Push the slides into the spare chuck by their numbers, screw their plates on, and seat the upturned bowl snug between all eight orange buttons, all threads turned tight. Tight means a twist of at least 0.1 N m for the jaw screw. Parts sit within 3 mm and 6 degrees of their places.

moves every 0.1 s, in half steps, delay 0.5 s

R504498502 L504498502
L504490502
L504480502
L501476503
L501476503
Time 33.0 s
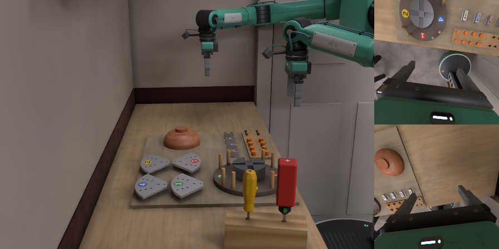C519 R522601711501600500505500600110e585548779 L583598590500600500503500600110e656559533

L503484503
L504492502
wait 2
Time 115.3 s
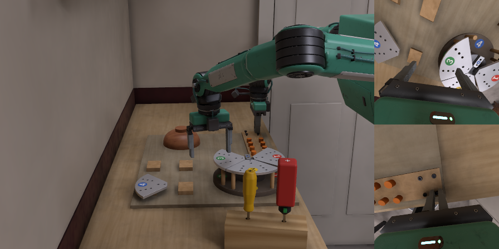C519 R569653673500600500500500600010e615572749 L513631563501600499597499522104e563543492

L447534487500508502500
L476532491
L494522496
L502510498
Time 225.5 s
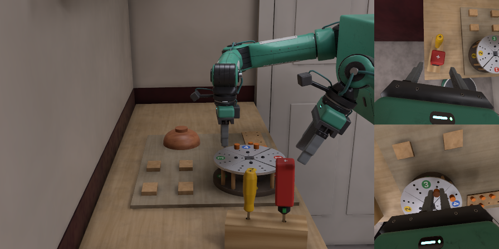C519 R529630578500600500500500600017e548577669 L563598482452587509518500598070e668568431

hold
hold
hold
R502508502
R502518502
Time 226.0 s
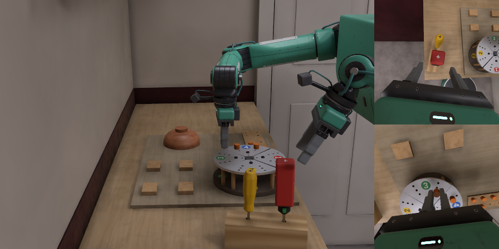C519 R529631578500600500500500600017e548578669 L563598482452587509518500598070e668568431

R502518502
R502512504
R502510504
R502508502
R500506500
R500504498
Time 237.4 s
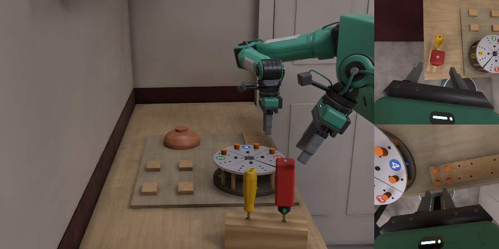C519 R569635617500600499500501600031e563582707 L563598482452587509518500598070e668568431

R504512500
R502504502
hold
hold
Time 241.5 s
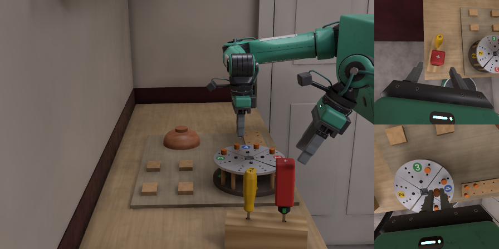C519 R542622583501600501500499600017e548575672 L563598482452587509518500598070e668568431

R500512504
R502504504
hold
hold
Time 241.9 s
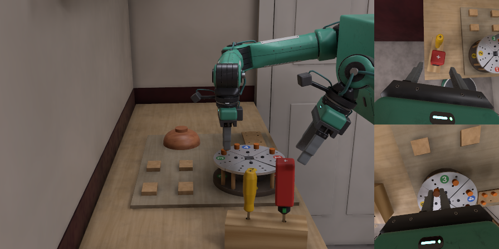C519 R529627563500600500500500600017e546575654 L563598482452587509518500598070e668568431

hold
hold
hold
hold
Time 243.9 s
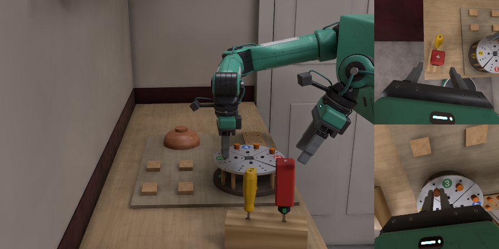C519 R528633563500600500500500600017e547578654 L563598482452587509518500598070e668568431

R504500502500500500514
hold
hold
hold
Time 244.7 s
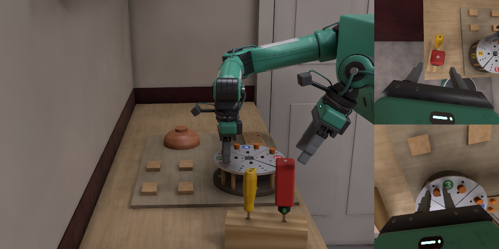C519 R529636562500600500500500600031e547580654 L563598482452587509518500598070e668568431

hold
R502478502
R504458506
R513454527
R527462555
R541474586
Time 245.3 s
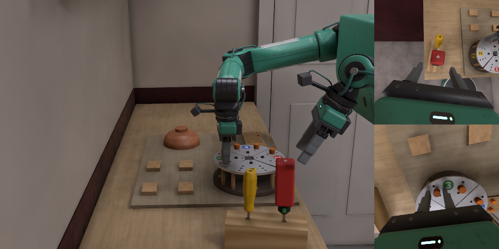C519 R529636562500600500500500600031e547580654 L563598482452587509518500598070e668568431

R550488612
R557500623
R559508625
R559516625
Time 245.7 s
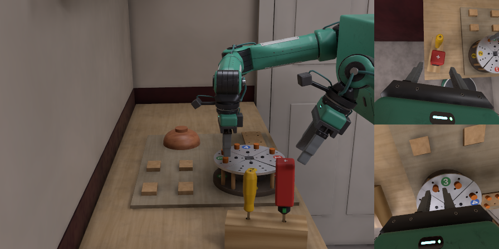C519 R530630564500600500500500600031e547577656 L563598482452587509518500598070e668568431

R558526623
R556540619
R552554609
R538570582
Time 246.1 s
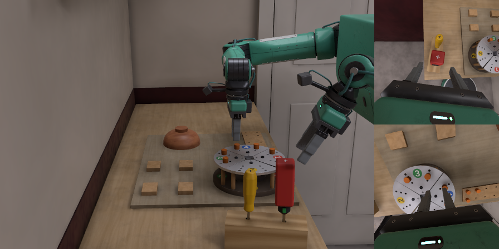C519 R540626587499600500500500600031e550576679 L563598483452587509518500598070e668568431

R525580551
R511570523
R504552508
R502532502
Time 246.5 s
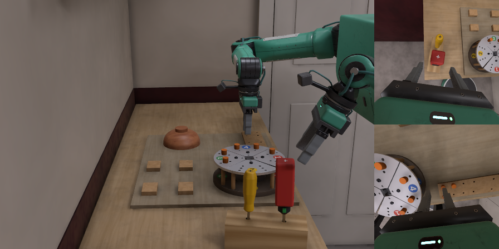C519 R552632613499600500500500600031e561578706 L563598482452587509518500598070e668568431

R502514502
hold
hold
hold
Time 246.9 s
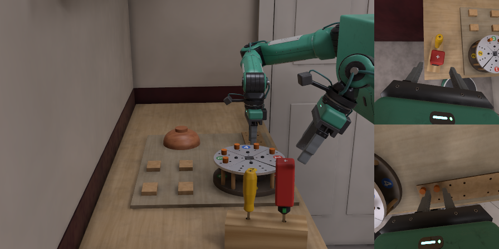C519 R558646626500600500500500600031e571585717 L563598483452587509518500598070e668568431

hold
hold
R500500500
hold
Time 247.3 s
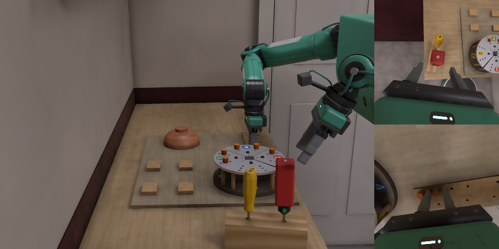C519 R558653626500600500500500600031e572587717 L563598482452587509518500598070e668568431

R502498500
hold
hold
R502500502500500500469
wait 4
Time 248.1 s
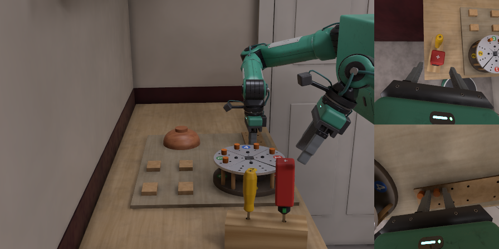C519 R558653626500600500500500600031e572587717 L563598482452587509518500598070e668568431

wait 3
R502500502
hold
hold
R502490502
R502478502
R502464502
R502452500
R505432484
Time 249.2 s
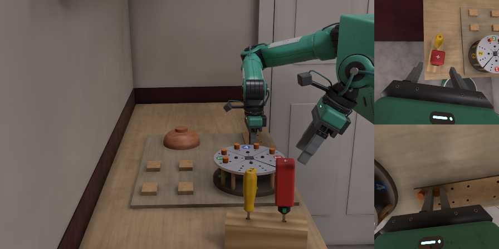C519 R558653626500600500500500600017e572587717 L563598482452587509518500598070e668568431

R508418464
R511422433
R513434405
R516450389e432482387
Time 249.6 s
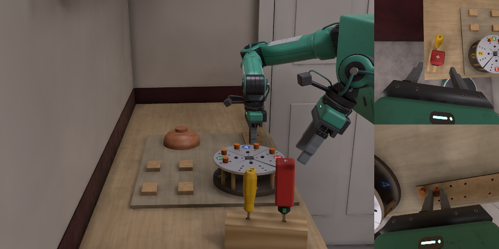C519 R558648626500600500500500600017e571585717 L563598482452587509518500598070e668568431

R518462385
R518474383
R518482381498500500500
R518492383
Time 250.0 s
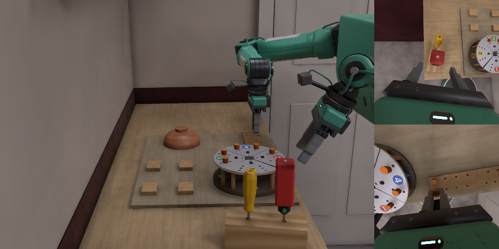C519 R560631614500600500500500600017e564580709 L563598483452587509518500598070e668568431

R518502391
R515516411
R511526433
R506528464
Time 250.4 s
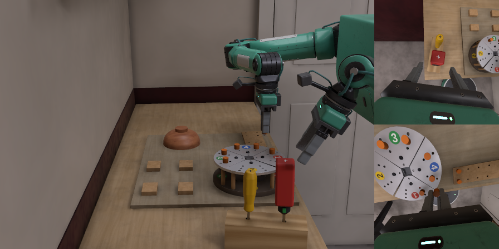C519 R562624591500600501500499600017e551577683 L563598482452587509518500598070e668568431

R503526490
R502518502
R500508502
hold
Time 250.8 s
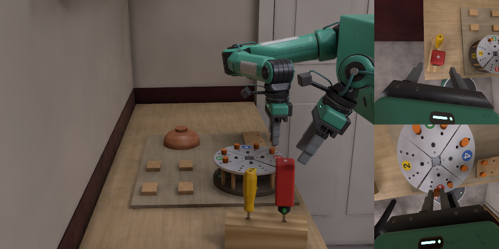C519 R566625565500600501500499600017e547577657 L563598482452587509518500598070e668568431

R502500502
hold
hold
hold
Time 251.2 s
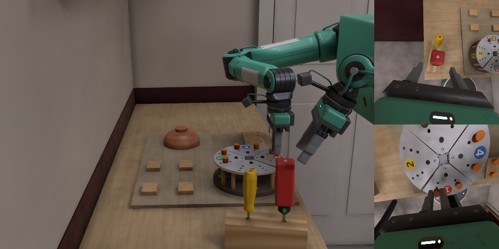C519 R566630562500600500500500600017e547580653 L563598483452587509518500598070e668568431

R502498502
hold
R502496502
hold
hold
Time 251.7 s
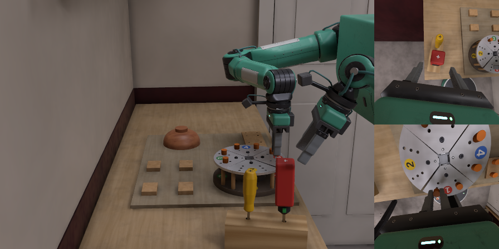C519 R566631562500600500500500600017e547581653 L563598482452587509518500598070e668568431

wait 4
R502510502
R502520504
R502520504
R502514502
R502512502
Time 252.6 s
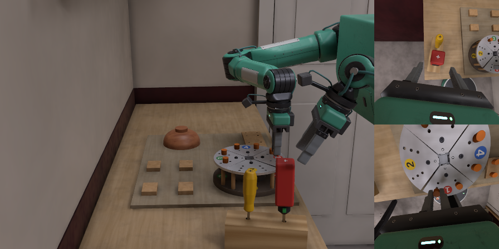C519 R566630562500600500500500600017e547580653 L563598482452587509518500598070e668568431

R502510502
R502506502
hold
hold
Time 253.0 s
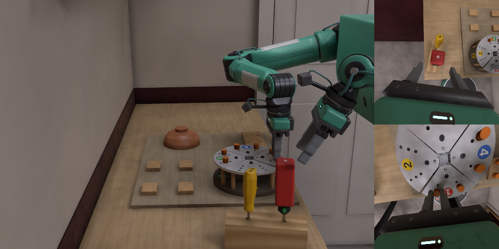C519 R566634562500600500500500600017e548582653 L563598482452587509518500598070e668568431

R502502502500500500514
hold
hold
hold
hold
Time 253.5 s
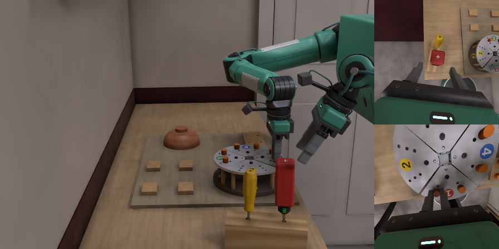C519 R566636562500600500500500600017e548583653 L563598482452587509518500598070e668568431

hold
R502478502
R502460506
R503460528
R505472558
R505486594
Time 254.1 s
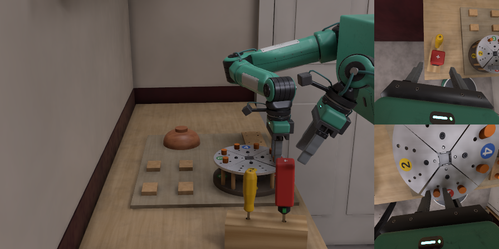C519 R567636562500600500500500600031e548583653 L563598482452587509518500598070e668568431

R508496622
R509502634
R509510636
R509528632
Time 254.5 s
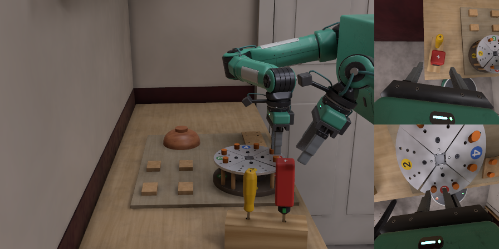C519 R567629566500600500500500600031e547580655 L563598482452587509518500598070e668568431

R508548620
R506572582
R504588544
R503578518
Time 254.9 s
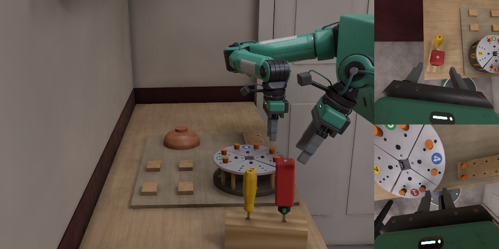C519 R568629592500600500500500600031e550579680 L563598483452587509518500598070e668568431

R500554506
R500530502
R502514502
hold
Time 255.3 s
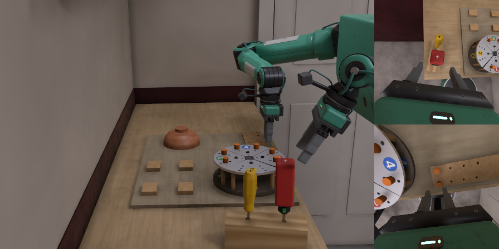C519 R569639613500600499500501600031e562583705 L563598483452587509518500598070e668568431

hold
hold
hold
hold
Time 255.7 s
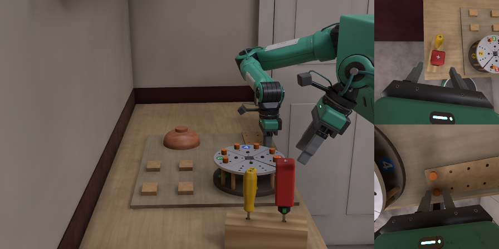C519 R569653615500600500500500600031e565589707 L563598482452587509518500598070e668568431

hold
R502500500500500500469
hold
R502498502
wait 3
R502488502
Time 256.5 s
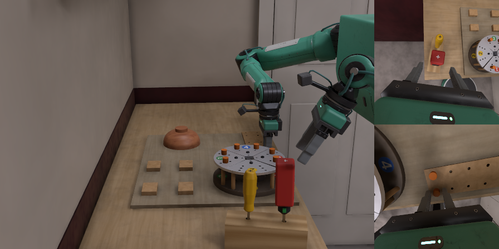C519 R569653615500600500500500600023e565590707 L563598482452587509518500598070e668568431

R502476502
R502464502
R500452500
R495430486
R486412467
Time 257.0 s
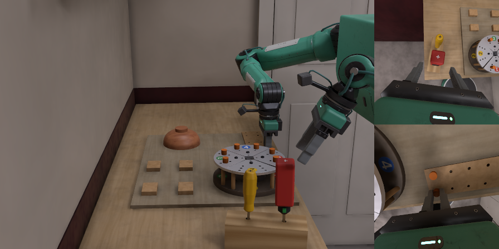C519 R570653615500600500500500600017e565590707 L563598482452587509518500598070e668568431

R473414437
R459428410
R450446392
R448462387
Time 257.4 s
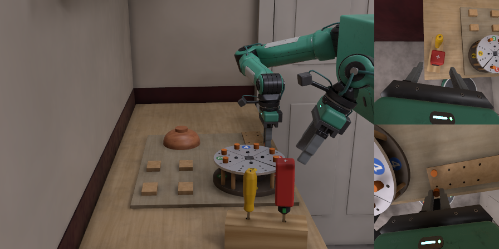C519 R569645615500600500500500600017e564586707 L563598482452587509518500598070e668568431

R448476385
R448486385
R446496385
R446506389
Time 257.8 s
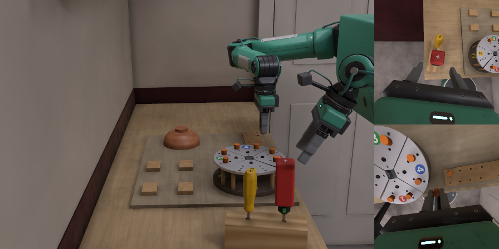C519 R561626598500600501500499600017e555578693 L563598482452587509518500598070e668568431

R455520404
R464530428
R478534459
R491532484
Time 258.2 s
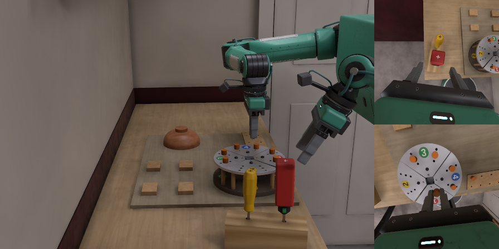C519 R551622575501600501500499600017e547574667 L563598482452587509518500598070e668568431

R498524500
R500512502
hold
R502500502
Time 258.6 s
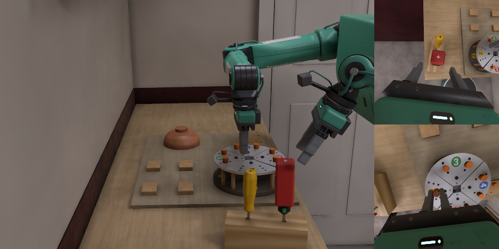C519 R540626552501600501500499600017e546574646 L563598482452587509518500598070e668568431

hold
hold
hold
hold
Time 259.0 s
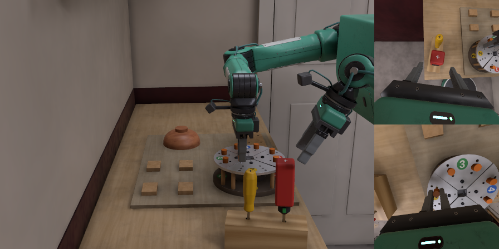C519 R539630551500600500500500600017e547577644 L563598483452587509518500598070e668568431

hold
R502508504
R502518504
R500518504
R500512504
R502510502
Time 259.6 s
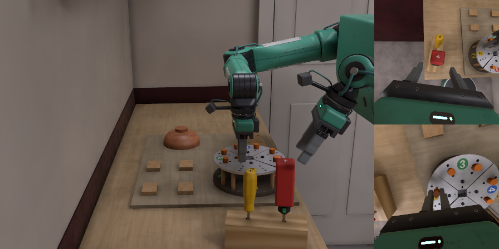C519 R539631551500600500500500600017e547577644 L563598482452587509518500598070e668568431

R504510502
R504510502
R506504502
hold
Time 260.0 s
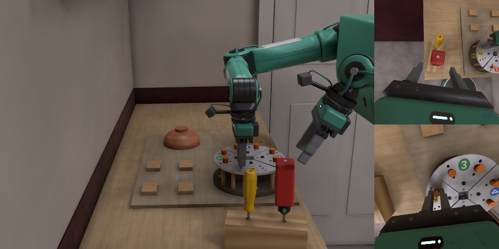C519 R539634551500600500500500600017e547578644 L563598482452587509518500598070e668568431

hold
hold
R504500502500500500514
hold
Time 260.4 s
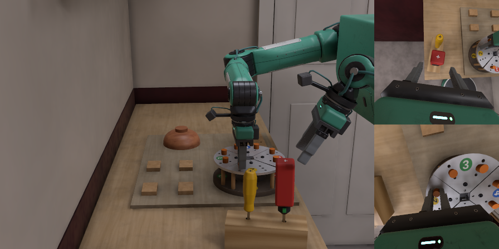C519 R539636551500600500500500600017e548579644 L563598482452587509518500598070e668568431

hold
hold
hold
hold
R502478502
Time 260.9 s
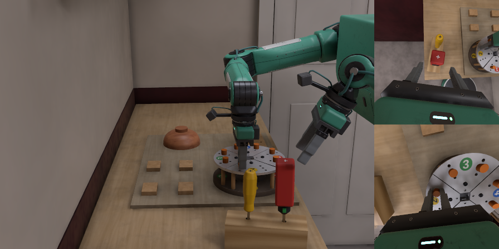C519 R540636551500600500500500600029e548579644 L563598482452587509518500598070e668568431

R504458506
R509458528
R517466555
R525478591
R532486616
R539492630
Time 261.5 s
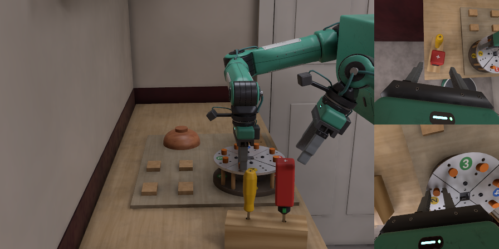C519 R540635551500600500500500600031e547579644 L563598482452587509518500598070e668568431

R541494632
R539500632
R539512632
R537536624
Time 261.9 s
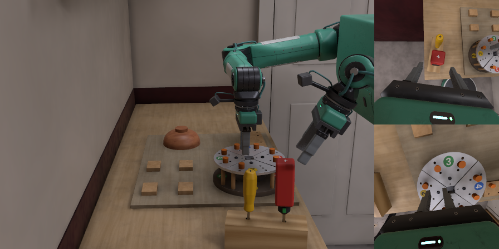C519 R543628563499600500500500600031e546575656 L563598482452587509518500598070e668568431

R532560609
R522582573
R510592536
R505578512
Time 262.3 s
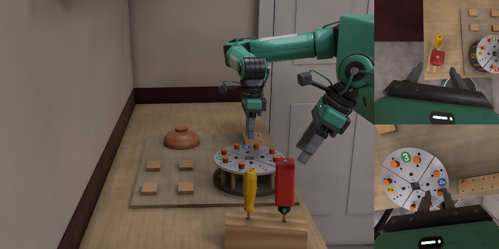C519 R551626591499600500500500600031e551575684 L563598482452587509518500598070e668568431

R502554504
R502530502
R502514502
hold
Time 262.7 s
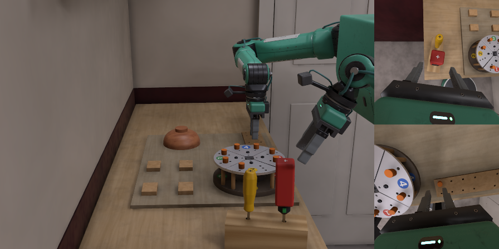C519 R558639614500600500500500600031e562581706 L563598483452587509518500598070e668568431

hold
hold
hold
hold
